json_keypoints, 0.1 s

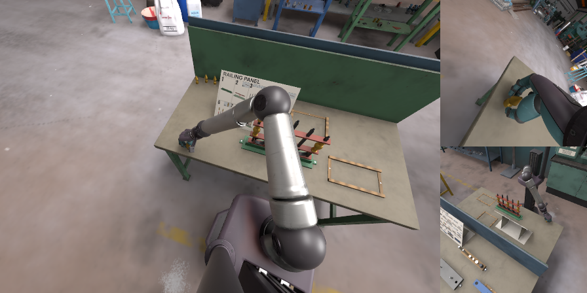R 315 527 31, 0 0 -100, -11 99 0, 25, tips 15 26 125, 24 66 125, 6 65 126, -10 40 66, -21 39 60. Base. Head 25 62. Camera 1 183 834, 43 19 -88, 42 -91 0
{"arm": {"points": [315.0, 526.1, 151.0, 317.4, 504.2, 30.9, 312.6, 549.1, 31.2], "thumb": [14.9, 25.8, 124.7], "index": [23.9, 66.4, 125.4], "middle": [6.4, 65.3, 125.7], "ring": [-9.8, 40.1, 66.0], "little": [-21.4, 38.6, 60.0]}, "base": [0.0, 0.0, 0.000], "head": [0.430, 1.082]}

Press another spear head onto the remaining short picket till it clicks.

{"arm": {"points": [315.1, 526.1, 151.1, 316.8, 509.5, 31.0, 313.2, 543.8, 31.2], "thumb": [14.9, 31.8, 124.7], "index": [23.9, 61.4, 125.4], "middle": [6.4, 59.3, 125.7], "ring": [-9.8, 40.0, 66.0], "little": [-21.0, 39.1, 59.6]}, "base": [0.1, 0.0, 0.000]}
